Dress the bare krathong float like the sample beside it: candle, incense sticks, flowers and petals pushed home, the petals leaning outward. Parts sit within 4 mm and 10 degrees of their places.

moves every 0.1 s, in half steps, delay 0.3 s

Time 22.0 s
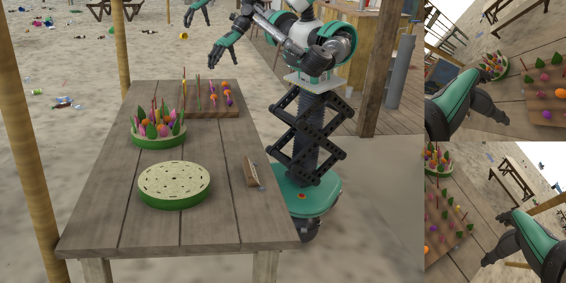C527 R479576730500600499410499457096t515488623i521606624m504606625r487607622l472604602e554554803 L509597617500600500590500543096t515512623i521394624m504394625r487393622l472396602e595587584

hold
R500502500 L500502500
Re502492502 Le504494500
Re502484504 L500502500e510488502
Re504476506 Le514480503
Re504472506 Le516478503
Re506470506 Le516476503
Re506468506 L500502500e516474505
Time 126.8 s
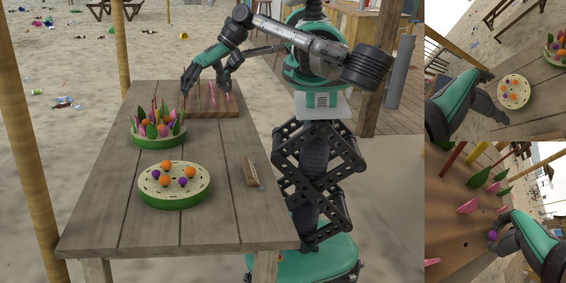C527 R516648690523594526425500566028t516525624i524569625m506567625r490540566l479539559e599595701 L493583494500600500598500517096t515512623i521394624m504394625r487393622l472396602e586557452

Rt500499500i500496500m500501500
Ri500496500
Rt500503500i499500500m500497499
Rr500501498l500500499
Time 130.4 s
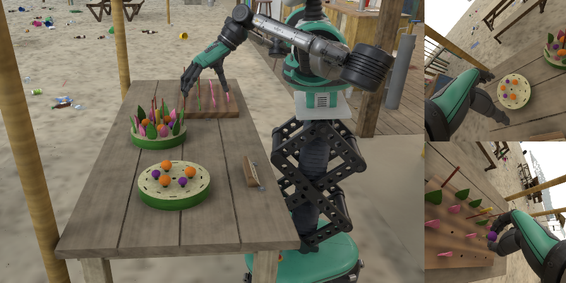C527 R501613666508594534403500522022t515526624i524564625m506562626r490541562l478539557e580599698 L493583493500600500598500518096t515512623i521394624m504394625r487393622l472396602e586557452

B500538540
B499545548
B499550554
B499554558
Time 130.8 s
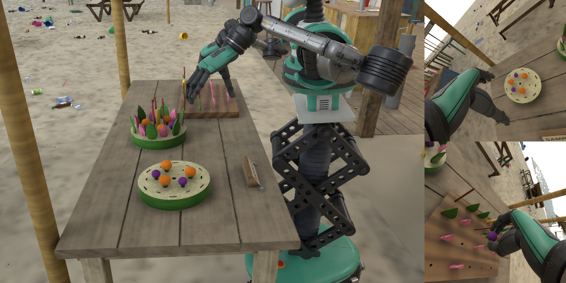C527 R493613649505594534401500515022t515526624i524564625m506562626r490541562l478539557e571598688 L498583476500600499597500525096t515512623i521394624m504394625r487393622l472396602e593557444

B499557561
B498558563
B498558562
B498556560
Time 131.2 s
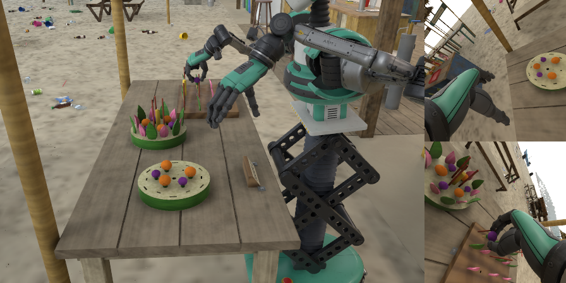C527 R480613609500594534400500499022t515526624i524564625m506562626r490541562l478539557e552599662 L513583440500600500591500540096t515512623i521394624m504394625r487393622l472396602e611557424

B499553557
B499548552
B499543545
B499536538
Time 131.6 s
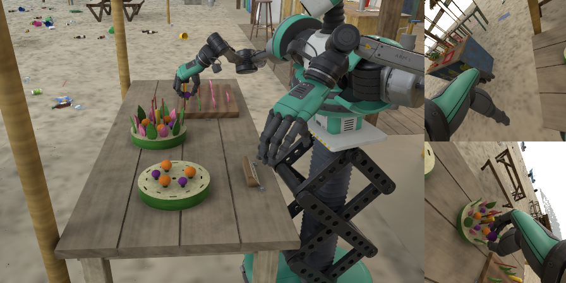C527 R473613562493594534402500481022t515526624i524564625m506562626r490541562l478539557e534599628 L537584402500600500583500556096t515512623i521394624m504394625r487393622l472396602e636557405

B500527530
B500518520
B500510510
hold
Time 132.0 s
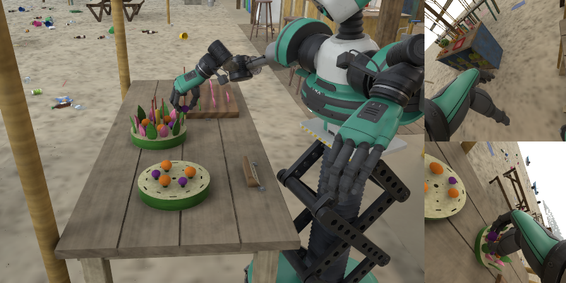C527 R474613529489594533405500468022t515526624i524564625m506562626r490541562l478539557e525599600 L558584378500600500575500566096t515512623i521394624m504394625r487393622l472396602e657557393

hold
hold
hold
hold
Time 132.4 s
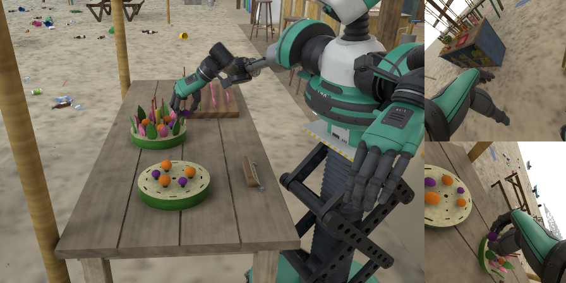C527 R475613523488594533406500466022t515526624i524564625m506562626r490541562l478539557e524599593 L563584374500600500573500568096t515512623i521394624m504394625r487393622l472396602e663557391

R503494472500488500500
R504490448500474500500
R502492434500466500500
R503500430500464500500
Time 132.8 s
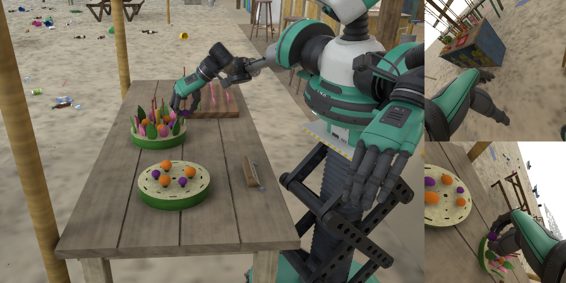C527 R475613523488594532406500465022t515526624i524564625m506562626r490541562l478539557e524598593 L562584374500600500573500568096t515512623i521394624m504394625r487393622l472396602e663557391

R505514428500462500500
R505532428500462502500
R502558438498468500500
R502580452498474500500
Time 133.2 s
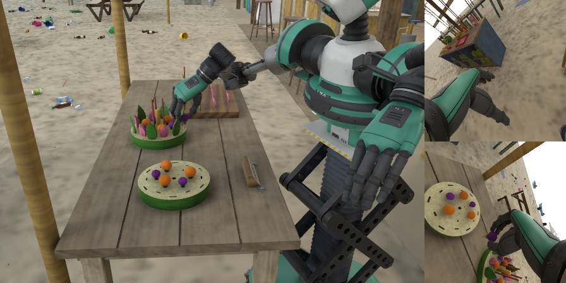C527 R475613508480594529418500443022t515526624i524564625m506562626r490541562l478539557e519601585 L562584374500600500573500568096t515512623i521394624m504394625r487393622l472396602e663557391

R501586470498484500500
R501578484498492500500
R500562494
R500544500500498500500
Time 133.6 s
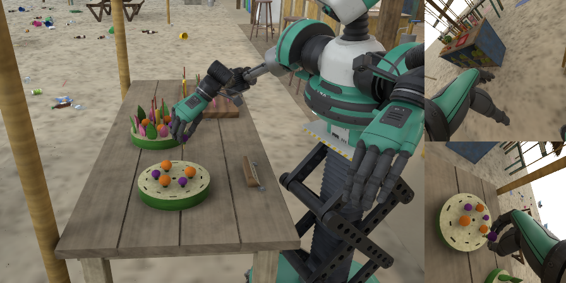C527 R476626496474594524432500426022t515526624i524564625m506562626r490541562l478539557e520606581 L562584374500600500573500568096t515512623i521394624m504394625r487393622l472396602e663557391

R500524502
hold
hold
hold
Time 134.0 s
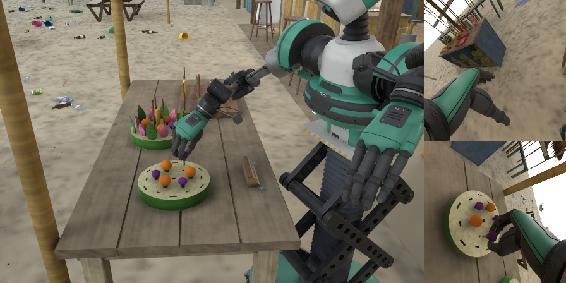C527 R475638495474594523434500425022t515526624i524564625m506562626r490541562l478539557e524610582 L562583375500600500573500568096t515512623i521394624m504394625r487393622l472396602e663557391

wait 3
R502504496
R502508494502500498500
R500510496
R496508500502500498500
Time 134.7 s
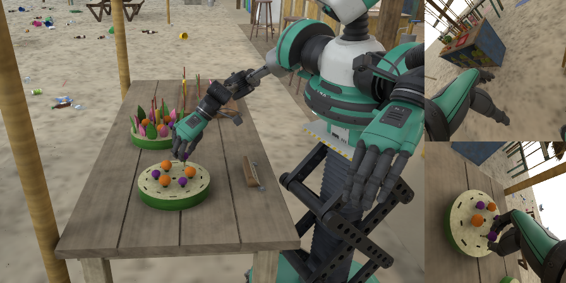C527 R475638495474594523434500425022t515526624i524564625m506562626r490541562l478539557e524610583 L562583375500600500573500568096t515512623i521394624m504394625r487393622l472396602e663557391

R494506502
R494506502
R494506502
R494506502
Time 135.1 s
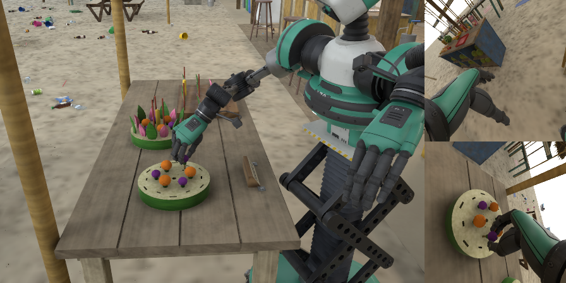C527 R475640494475594524434502425022t515526624i524564625m506562626r490541562l478539557e524611582 L562584374500600500573500568096t515512623i521394624m504394625r487393622l472396602e663557391

R496508500
R500512500
R502514500
R504514500
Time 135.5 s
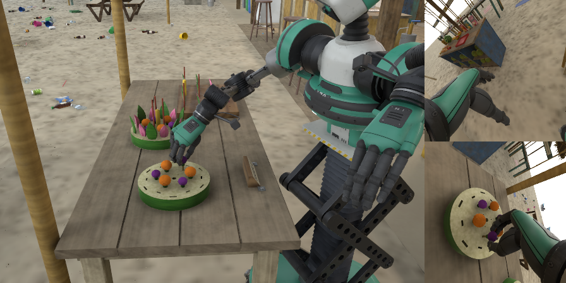C527 R474642494475594524434502425022t515526624i524564625m506562626r490541562l478539557e524611582 L562583375500600500573500568096t515512623i521394624m504394625r487393622l472396602e663557391

R502514500
R502514500
hold
hold
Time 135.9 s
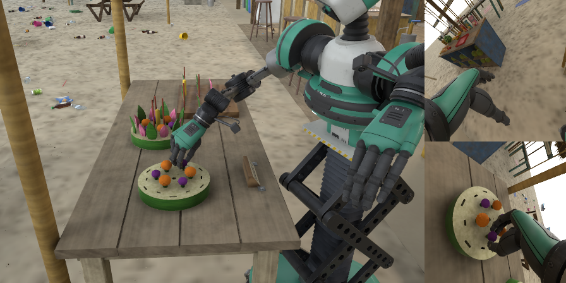C527 R474645494475594524434502425022t515526624i524564625m506562626r490541562l478539557e525612582 L562583375500600500573500568096t515512623i521394624m504394625r487393622l472396602e663557391

R500500500
hold
hold
R500498500t499502500m500498499
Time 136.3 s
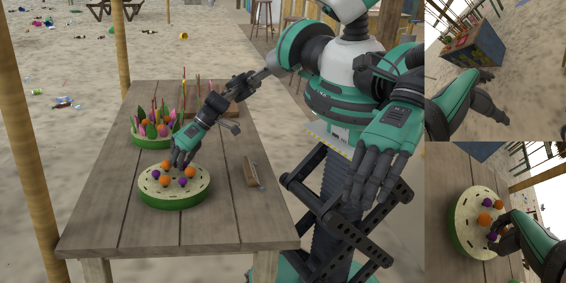C527 R475646494475594524434502425022t515526624i524564625m506562626r490541562l478539557e525612582 L562583375500600500573500568096t515512623i521394624m504394625r487393622l472396602e663557391

R500496500t500501500m500499500
Rt500499500i500501500m500501500
Rt500499500i500502500m500502500
Rt500498500i500503500m500502500
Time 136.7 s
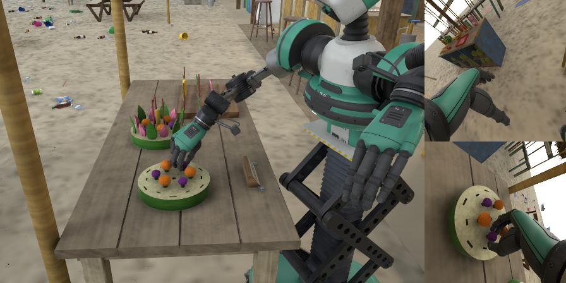C527 R474646494475594524434502425022t515526624i524564625m506562625r490541562l478539557e525612582 L562583375500600500573500568096t515512623i521394624m504394625r487393622l472396602e663557391

Rt500497500i500503500m500503500
Rt500495500i500506500m500509500r500500501l500500501
Rt500497500m500508500r500500502l500500502
hold
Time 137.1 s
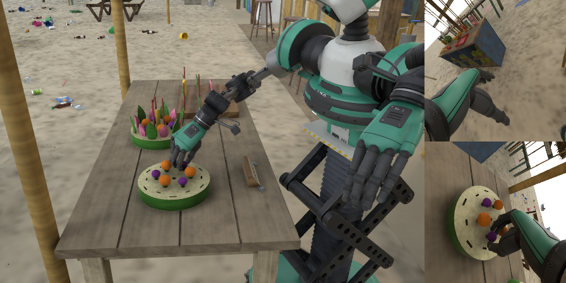C527 R474646494475594524434502425026t515524624i524566625m507564626r490541562l478539557e525612582 L562583375500600500573500568096t515512623i521394624m504394625r487393622l472396602e663557391

R500496500r500500502l501500502
R500478500r500500502
R500454502
R492432506498498500500
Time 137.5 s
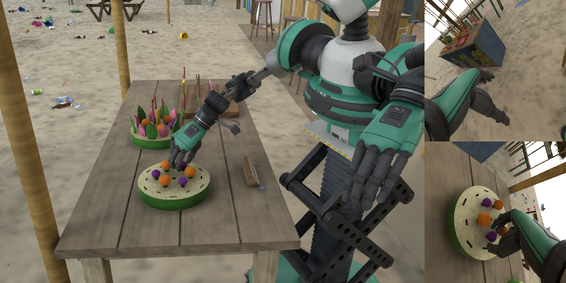C527 R474646494475594524434502425036t515521624i524571625m507573626r490541564l478539558e525612582 L562583375500600500573500568096t515512623i521394624m504394625r487393622l472396602e663557391

R482416511498494498500
R469408519498492498500e474460507
R457408524498490496500
R449414530496488496500
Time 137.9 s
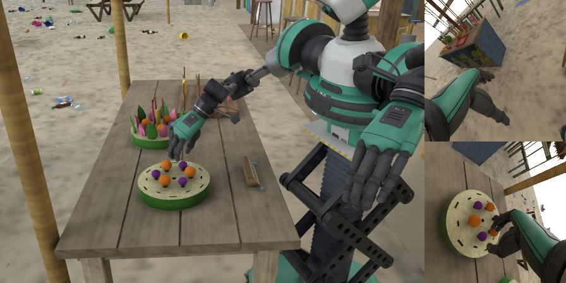C527 R473635495475594523435501424036t515521624i524572625m507573626r490541566l479539560e523610582 L562583374500600500573500568096t515512623i521394624m504394625r487393622l472396602e663557391

R447420530496486496500t500503500i500498501m500497500
R451434528496488496500t501505499i500499500m500497499
R459450521498490496500t501514497i499495499m500493498r500500498l500500498
R478474511t500503499i500498499m500498499r499500500l500499500
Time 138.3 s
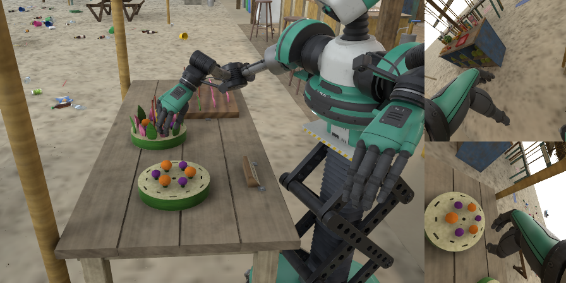C527 R464616500476595519441501419036t515521624i524572625m507573626r490541566l479539560e518601584 L562584374500600500573500568096t515512623i521394624m504394625r487393622l472396602e663557391

R492492504t500507499i500495499m500496499r500500498l500500499
Rt500494502i501501501m500502501r500500501l500500501
Ri500502501
R502500500 B500499499
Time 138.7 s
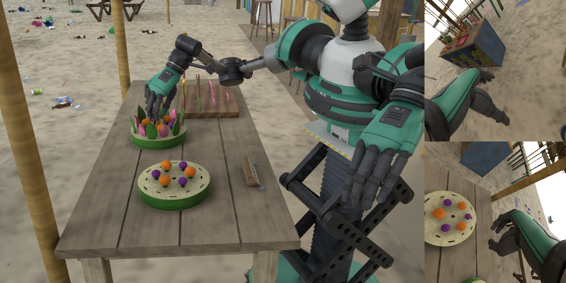C527 R457607504477596516446501416023t515530623i523568625m507567624r490540565l479539559e515597583 L562584375500600500573500568096t515512623i521394624m504394625r487393622l472396602e663557391

B500495495
B500487486
B499477476
R496502508498500500500 B498468466
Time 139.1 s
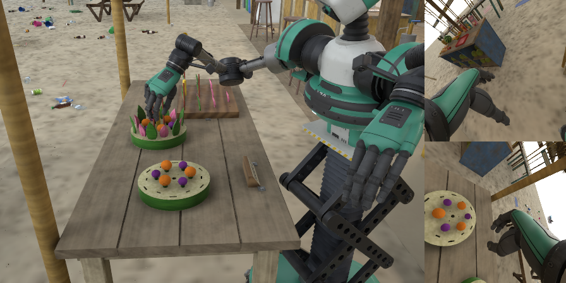C527 R457607504477596516446501416029t515525625i524569625m507569625r490540566l479539559e515597584 L562584375500600500573500568096t515512623i521394624m504394625r487393622l472396602e663557391

B497460458
B497453450
B496448445
B495444440
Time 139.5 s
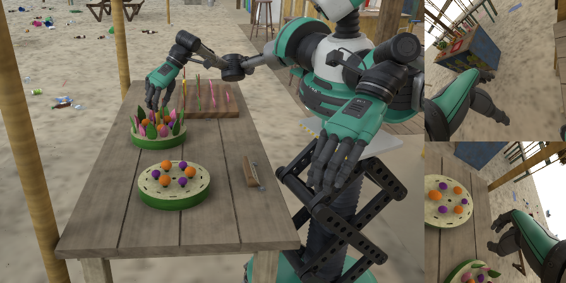C527 R454607525478596518439501420029t515525625i523569625m507569625r490540566l479539559e518597597 L549584388500600500578500562096t515512623i521394624m504394625r487393622l472396602e653557395

R502498502 B495442437
B495441436
B495442437
B495443440
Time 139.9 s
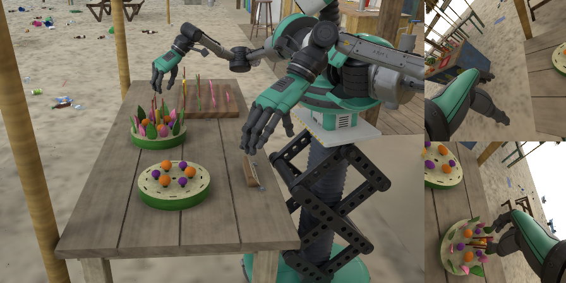C527 R454607572481596521427501432029t515525625i523569625m507569625r490540566l479539560e528597630 L524584421500600500588500548096t515512623i521394624m504394625r487393622l472396602e629557410

B496447444
B497453449
B497460456
B498467465
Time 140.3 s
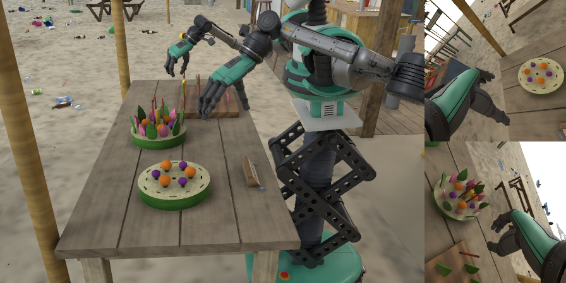C527 R462607622485596524416501446029t515525625i523569625m507569625r490540566l479539560e547597666 L503583461500600500595500531096t515512623i521394624m504394625r487393622l472396602e604557430

B499476474
B500485484
B500494493
hold
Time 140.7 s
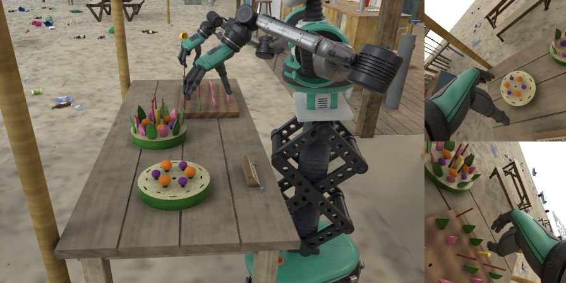C527 R473607654488596525410500457029t515525625i523569625m507569625r490540566l479539560e564597689 L495583489500600499598500520096t515512623i521394624m504394625r487393622l472396602e589557448

hold
hold
hold
R500498506
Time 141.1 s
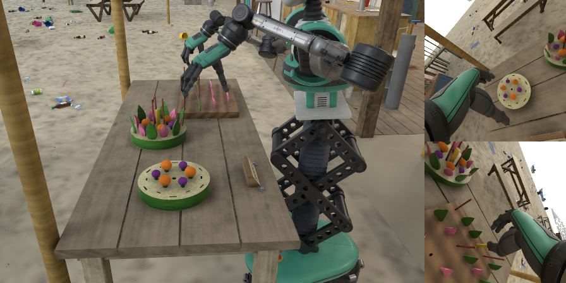C527 R475607659489596526409501459029t515525625i523569625m507569625r490540566l479539560e568597694 L493584493500600500598500518096t515512623i521394624m504394625r487393622l472396602e586557452

R491484520498496500500
R481470535496492498500
R470466557496488498500
R463476571494484498500
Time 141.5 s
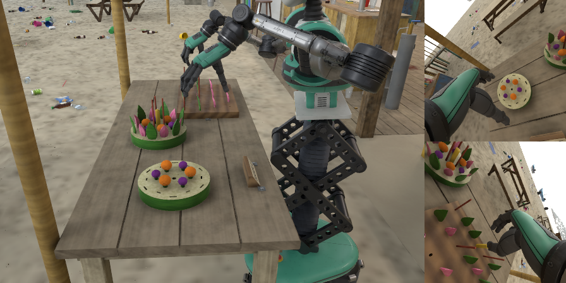C527 R475607659489596526409501458029t515525625i523569625m507569625r490540566l479539560e568597694 L493583493500600500598500518096t515512623i521394624m504394625r487393622l472396602e586557452

R465516571494484498500
R472558559494488498500
R481584537496492498500
R489590520498496500500
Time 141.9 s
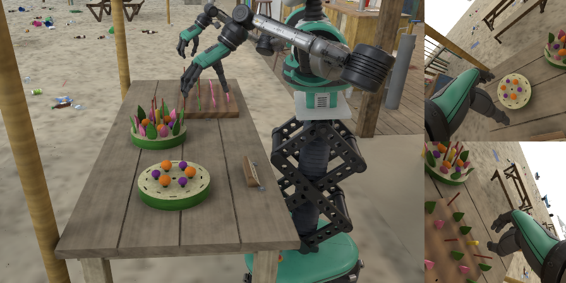C527 R468601672488597521414500450029t515525625i523569625m507569625r490540566l479539560e565594694 L493583493500600500598500518096t515512623i521394624m504394625r487393622l472396602e586557452

R496582508
R498570504
R498554502
R500540500
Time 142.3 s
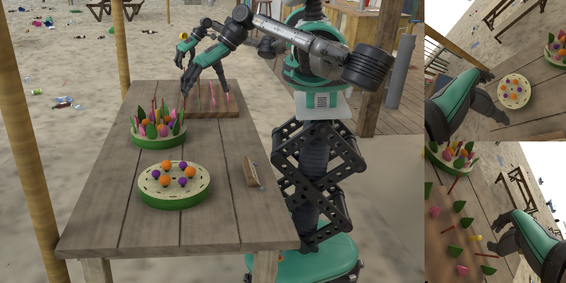C527 R465619679488598517416500445029t515525625i523569625m507569625r490540566l479539560e567597693 L493584493500600500598500518096t515512623i521394624m504394625r487393622l472396602e586557452

R500520500
hold
hold
hold
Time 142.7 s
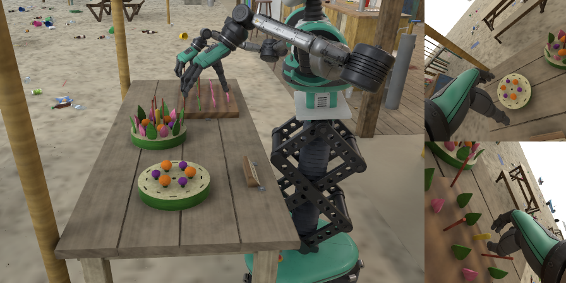C527 R465630679488598518416500445029t515525625i523569625m507569625r490540566l479539560e570601692 L493583493500600500598500518096t515512623i521394624m504394625r487393622l472396602e586557452

R500500498500498500500
hold
R500500500500500500500
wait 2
R500508502
R498518504
R498526502498500498500
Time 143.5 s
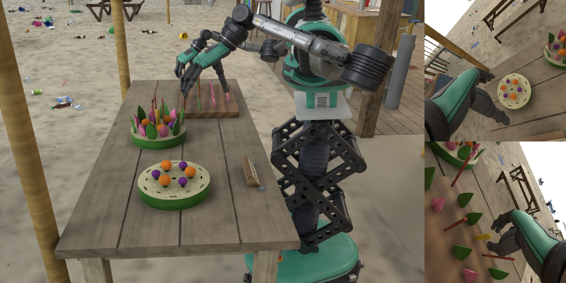C527 R465630679488598518416500445029t515525625i523569625m507569625r490540566l479539560e570602692 L493583493500600500598500518096t515512623i521394624m504394625r487393622l472396602e586557452

R498530500t500504500i500497500m500497500
R500530500500500500500t500505500i500495500m500495500
R500524500t500502500i500497500m500498500
R500512500t500506498i500498499m500498499l500500499
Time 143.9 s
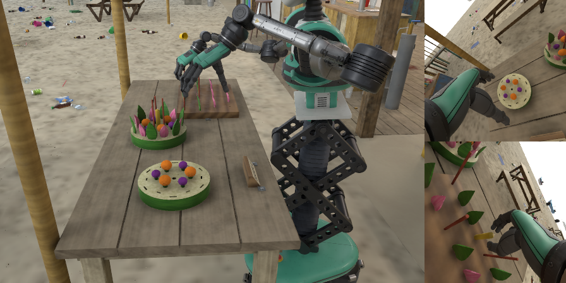C527 R464633680489598517416500445029t515525625i523569625m507569625r490540566l479539560e570602692 L493583493500600500598500518096t515512623i521394624m504394625r487393622l472396602e586557452

Rt500501500i500498500m500498500l501500500
Rt500504499i500498500m500498500
Rt500499501i500500501l500500501
Rt500503500i500495500m500495500
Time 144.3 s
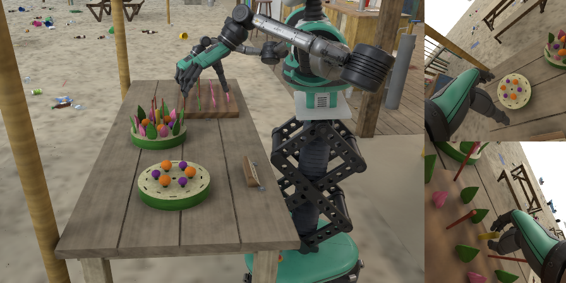C527 R464638680489598517416500445021t515529624i523565625m507566625r490540566l479539559e570604691 L493583493500600500598500518096t515512623i521394624m504394625r487393622l472396602e586557452

hold
Rt500504500i500494500m500495500
Rt500499500i500498500m500495500
Rt499500500m499500500
Rt500505499i500497499m500499499l501500499
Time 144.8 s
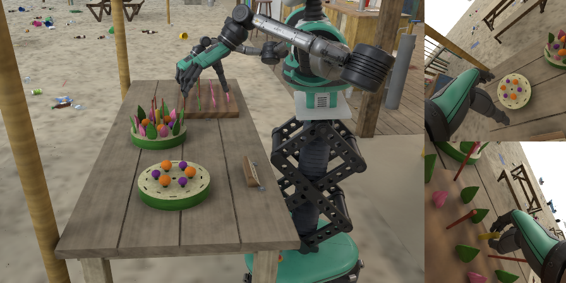C527 R464638680489598517416500445013t515532624i524561626m507560625r490540566l478539560e570604691 L493583493500600500598500518096t515512623i521394624m504394625r487393622l472396602e586557452

Rt501511497i499496498m500498498r500500497l501500497
Rt501508498i499497499
Rt501508498i499496499m500496499r500500497l501500497
Rr500500497l501500497
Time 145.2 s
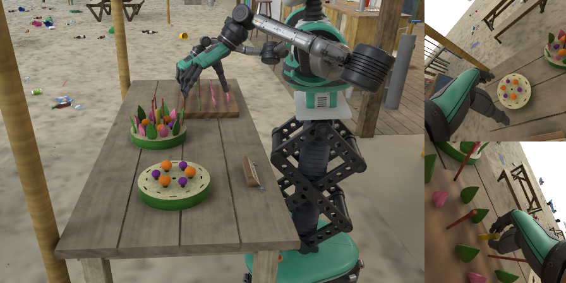C527 R464638680489598517416500445012t515532625i524559626m506559625r490540566l479539560e570604691 L493583493500600500598500518096t515512623i521394624m504394625r487393622l472396602e586557452

Ri499495499
Rr500500497l500500498
R502498500i499495498r500500497l500501498
R502486500
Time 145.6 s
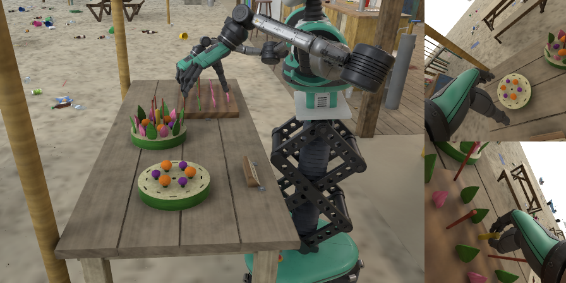C527 R464638680489598517416500445010t515534624i524559626m507559625r490540562l479539556e570604691 L493583493500600500598500518096t515512623i521394624m504394625r487393622l472396602e586557452

R500472500t501509497r500501498l500501498
R500458500
R500448500r499501498l500501499
R502430498500502500500l500501499
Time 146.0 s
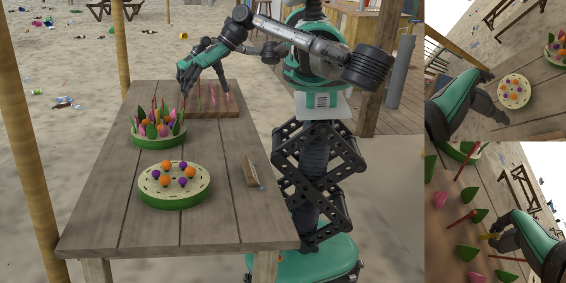C527 R464637680489598517416500445010t515533624i523558625m507558625r491540559l479540553e571604691 L493584493500600500598500518096t515512623i521394624m504394625r487393622l472396602e586557452

R502412494
R504398488500504500500t501509498m499496498r500502499l500501499
R505392480500508500500
R507392470500512500500t501510497i499494498
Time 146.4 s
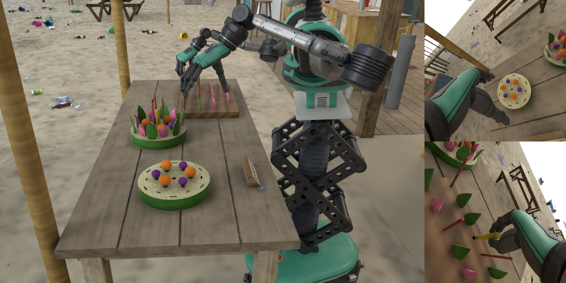C527 R464626679489598517416500446010t515534624i524559625m507558625r490541557l479541552e569601692 L493583493500600500598500518096t515512623i521394624m504394625r487393622l472396602e586557452

R510396458500514500500
R514410442500520500500
R516424433500526500500
R515448430500526500500
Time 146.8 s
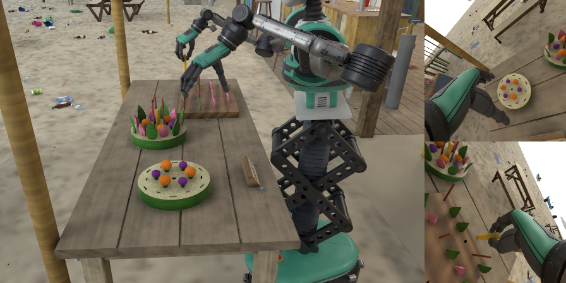C527 R465604675489598518413500450010t515534624i524559625m506558625r490543556l478542551e563594693 L493583493500600500598500518096t515512623i521394624m504394625r487393622l472396602e586557452

R512470438500524500500
R507488464500514500500
R504496488
hold
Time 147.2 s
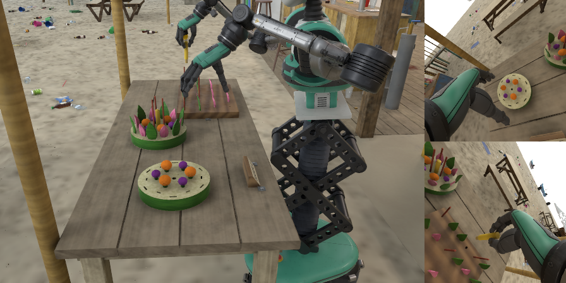C527 R468588662492598519406499465009t515534624i524559625m506558625r490543556l478542551e555590690 L493583493500600500598500518096t515512623i521394624m504394625r487393622l472396602e586557452

hold
B500501501
B500505505
B500513513
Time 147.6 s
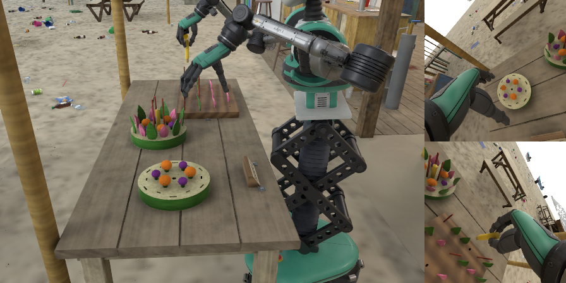C527 R469586657494598520404500471009t515534624i524559625m506558625r490543556l478542551e553589689 L493584493500600500598500518096t515512623i521394624m504394625r487393622l472396602e586557452

B500522522
B500530532
B500538540
B499545547
